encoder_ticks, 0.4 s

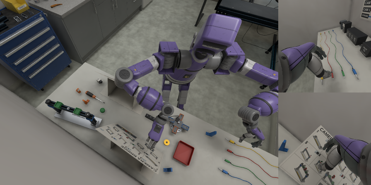R joints 127 59 -117 126 -147 85 -82, 517 -279 223, 21 -23 -95, 88 -38 29, 54, tips 15 12 124, 24 81 125, 7 81 125, -10 40 66. L joints 117 58 -101 119 51 -97 140, 517 281 222, 31 -10 -95, -30 -95 1, 54, tips 15 -12 124, 24 -81 125, 6 -81 125, -10 -40 66. Torso joints 462. Base. Camera 691 -360 1063, -52 0 -85, -1 100 1
3492,2723,715,3480,381,3016,1109,54,15,12,124,24,81,125,7,81,125,-10,40,66,3385,2703,897,3398,2627,945,3639,54,15,-12,124,24,-81,125,6,-81,125,-10,-40,66,462,0,0,2048

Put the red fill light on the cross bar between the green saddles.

3492,2724,715,3481,380,3015,1110,53,15,13,124,24,81,125,7,81,125,-10,40,66,3385,2702,896,3398,2627,944,3639,54,15,-12,124,24,-81,125,6,-81,125,-10,-40,66,462,6,8,2057
